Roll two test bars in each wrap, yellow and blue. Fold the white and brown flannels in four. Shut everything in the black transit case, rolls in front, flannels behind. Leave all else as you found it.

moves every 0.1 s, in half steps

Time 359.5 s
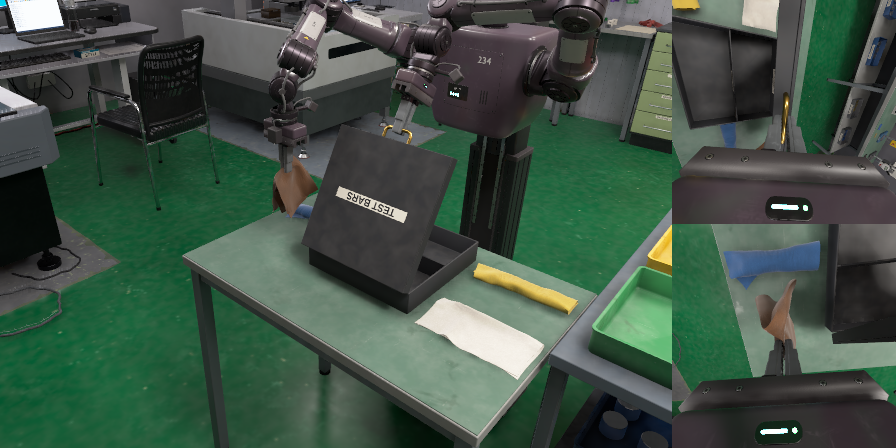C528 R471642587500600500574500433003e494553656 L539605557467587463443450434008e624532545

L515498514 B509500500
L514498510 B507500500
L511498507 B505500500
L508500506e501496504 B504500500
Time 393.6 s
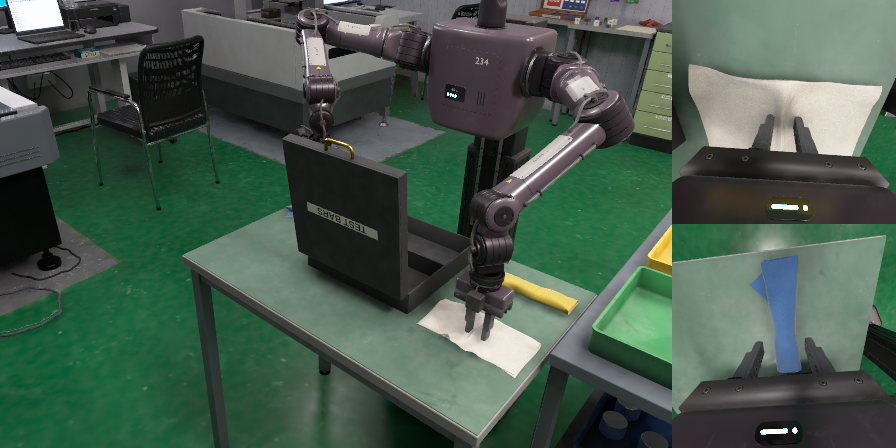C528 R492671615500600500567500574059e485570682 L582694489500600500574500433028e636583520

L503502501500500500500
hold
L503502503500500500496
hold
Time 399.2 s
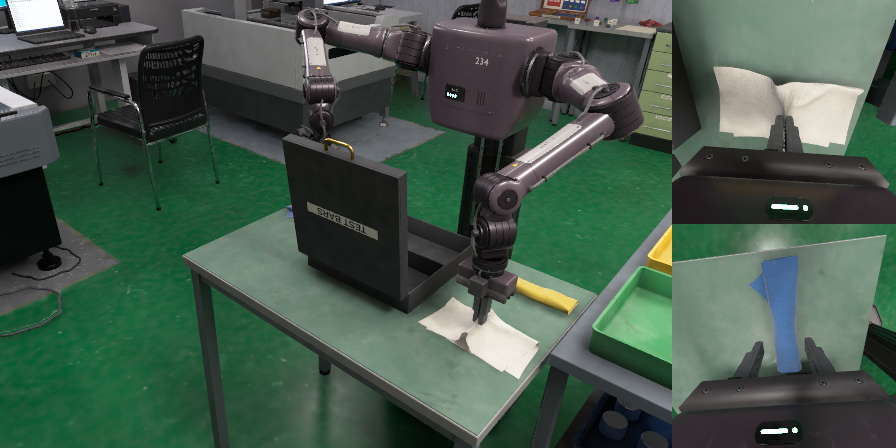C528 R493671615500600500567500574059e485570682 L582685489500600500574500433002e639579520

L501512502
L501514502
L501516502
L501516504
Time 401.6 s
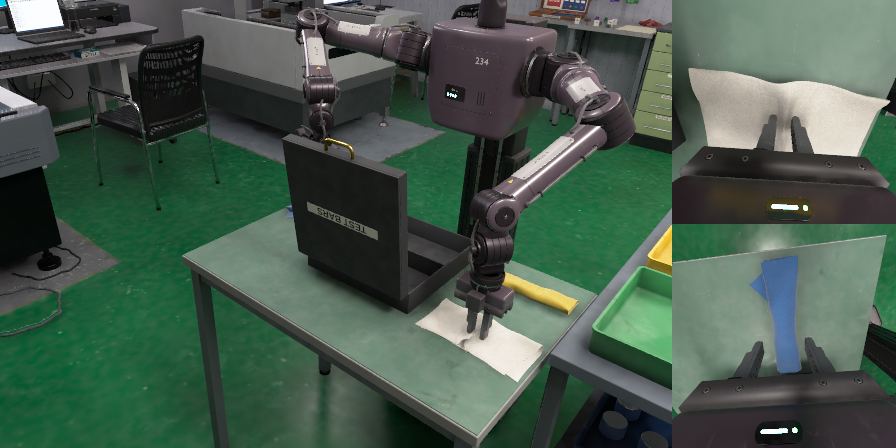C528 R492671615500600500567500574059e485570682 L582694489500600500574500433025e637584520

hold
L503502501500500500506
hold
L503502501500500500506
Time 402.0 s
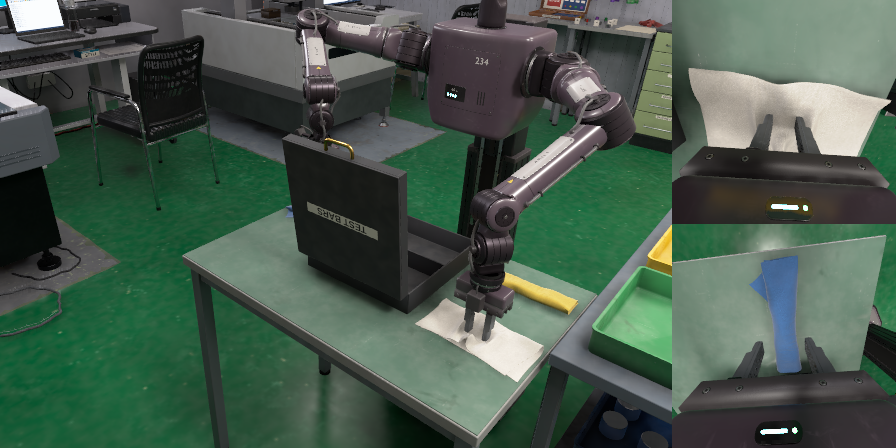C528 R492671615500600500567500574059e485570682 L582694489500600500574500433037e637584520

hold
L503502501500500500507
hold
L503502503500500500506
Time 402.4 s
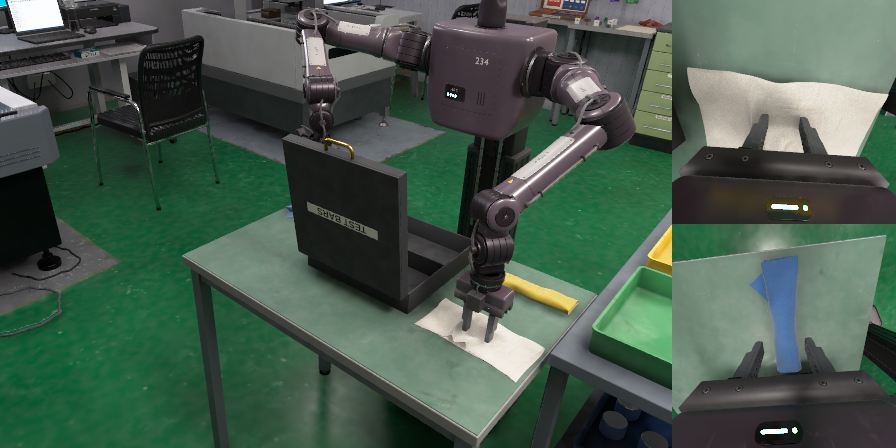C528 R492671615500600500567500574059e485570682 L582694489500600500574500433049e637584520

hold
L501502504500500500505
hold
L501502502500500500504
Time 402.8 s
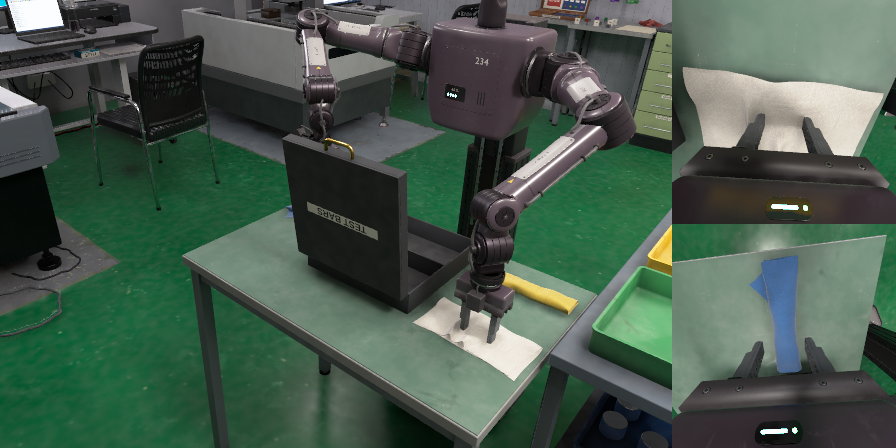C528 R493671615500600500567500574059e485570682 L582694489500600500575500433057e637583520

hold
L503502501500500500504
hold
hold
hold
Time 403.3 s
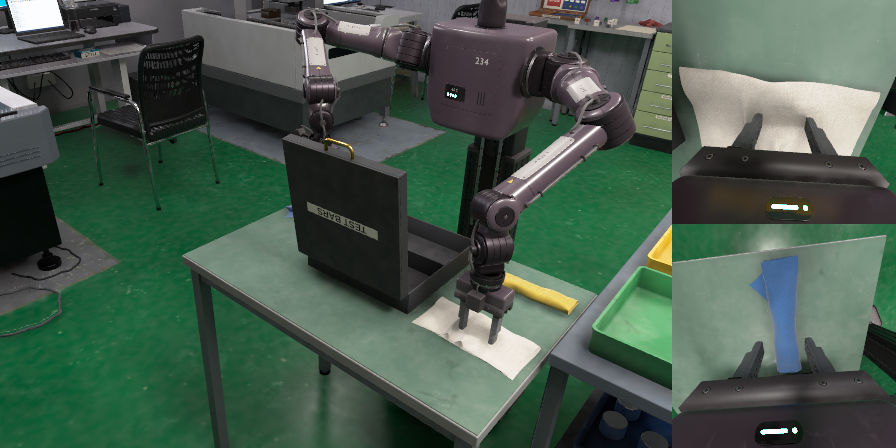C528 R492671615500600500567500574059e485570682 L582694489500600500575500433061e637584520

L501502504500500500503
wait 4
L503504501
L503506501
hold
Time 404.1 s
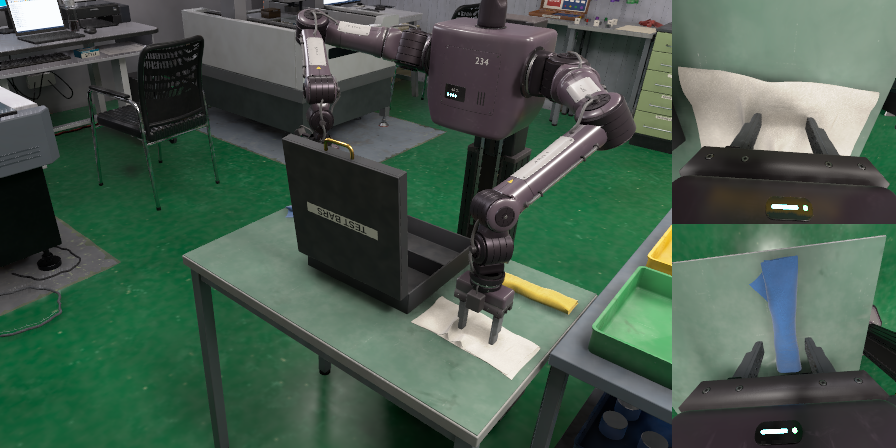C528 R493671615500600500567500574059e485570682 L582694489500600500575500433064e637584520

hold
L503506501500500500495
hold
hold
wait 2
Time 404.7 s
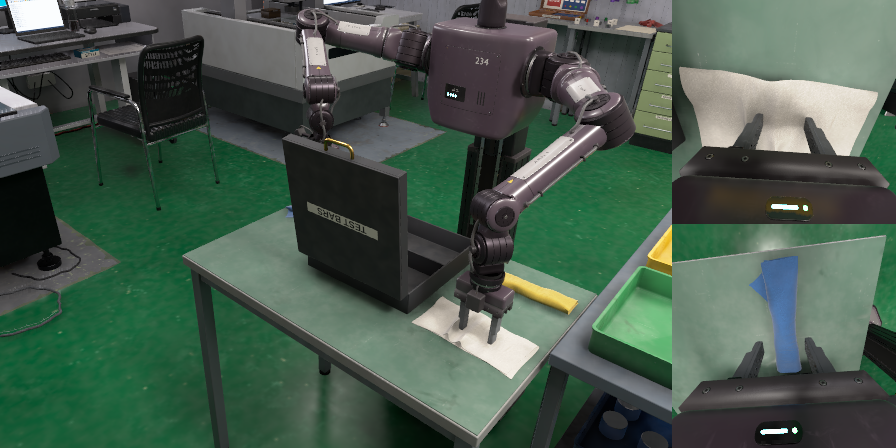C528 R492671615500600500567500574059e485570682 L582694489500600500575500433059e637584520

L503506503
L503506503500500500497
hold
L503506503500500500495
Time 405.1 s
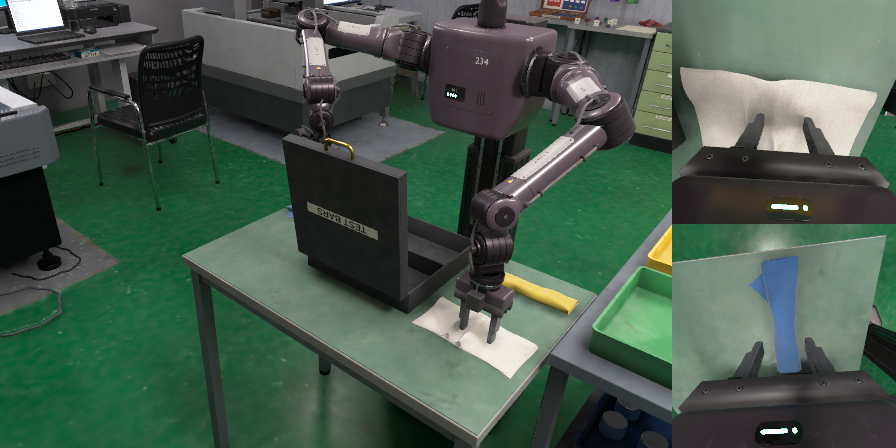C528 R492671615500600500567500574059e485570682 L582694489500600500575500433056e637584520

hold
L504506501500500500496
hold
L503506503502500499496
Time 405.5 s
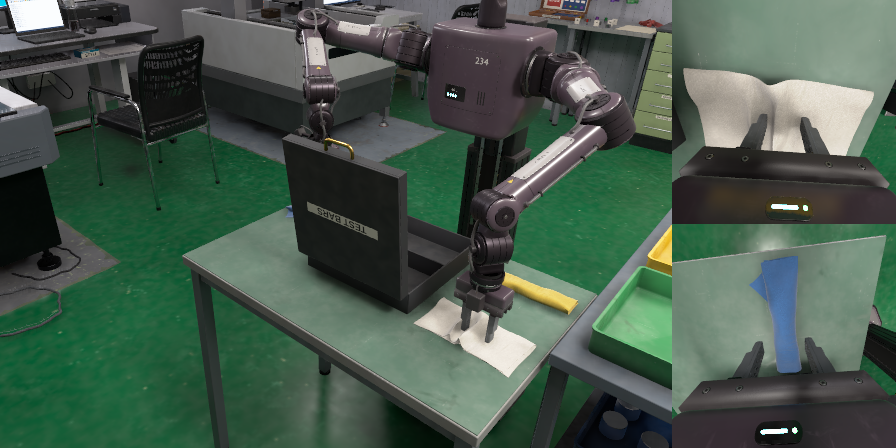C528 R492671615500600500567500574059e485570682 L581694489500600500575500433047e637584520

hold
hold
L503506503500500500496
Le489500499
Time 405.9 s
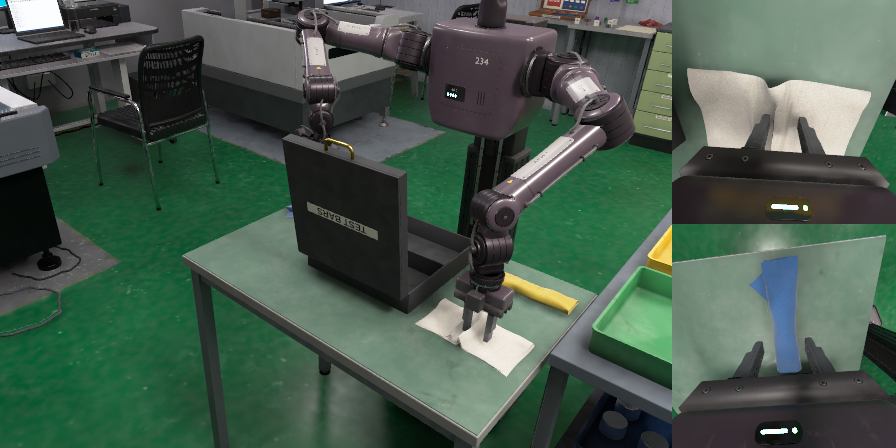C528 R492671615500600500567500574059e485570682 L582694489500600500575500433040e637584520

L503506503500502500495
hold
L504506501500500500500
L505506503500500500497
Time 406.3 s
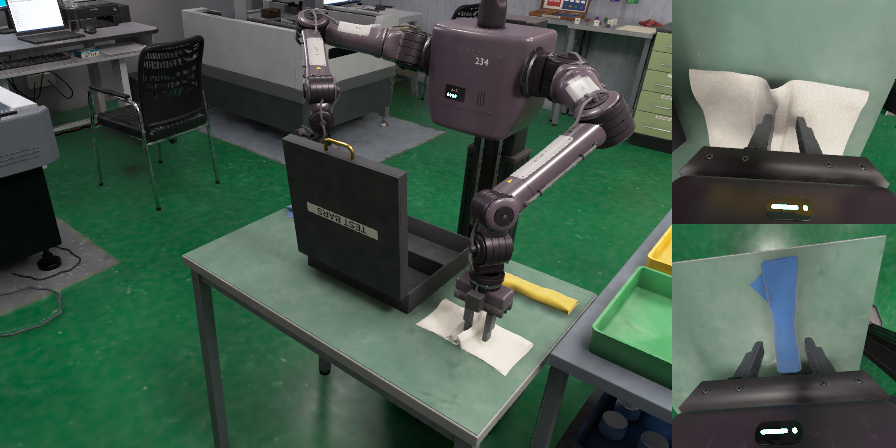C528 R492671615500600500567500574059e485570682 L581694489500600500574500433035e636583520

hold
L503506503
hold
L503506503502500499495
hold
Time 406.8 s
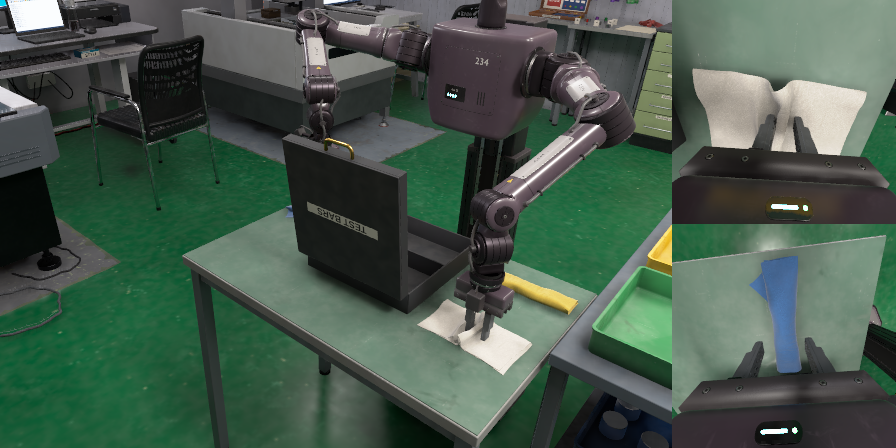C528 R492671615500600500567500574059e485570682 L582694489500600500574500433027e636583520

L503506503500500500500
hold
L503506503500500500496
hold
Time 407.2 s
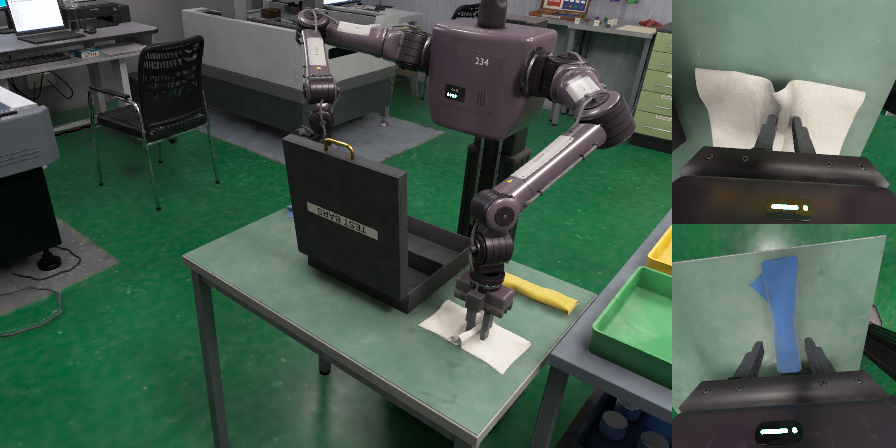C528 R492671615500600500567500574059e485570682 L581694489500600500574500433024e637583520

hold
hold
L504506501500500500496
hold
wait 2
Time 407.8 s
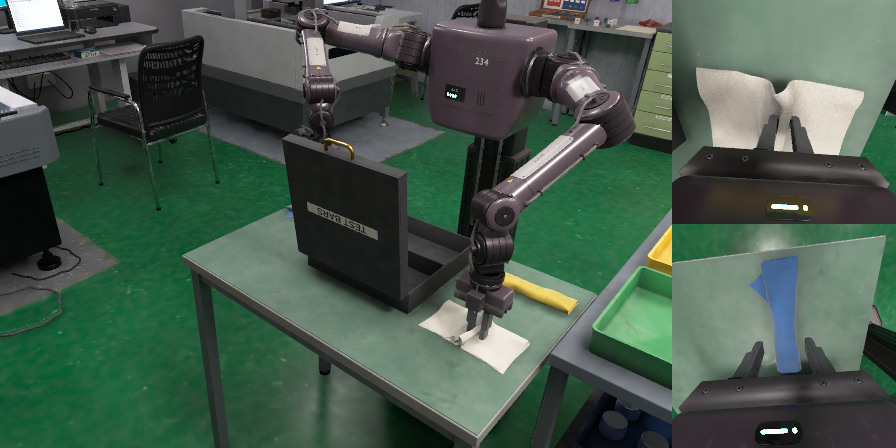C528 R492671615500600500567500574059e485570682 L582694489499600500574500433020e637583520

L503506503500500500495
hold
hold
hold
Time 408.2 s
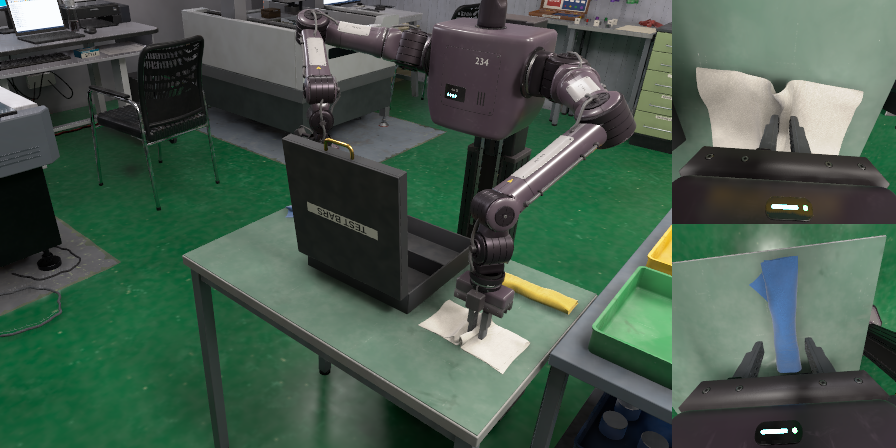C528 R492671615500600500567500574059e485570682 L582694489499600499575500433015e637583520

L503506503502500499496
hold
hold
hold
L503506503500500500495
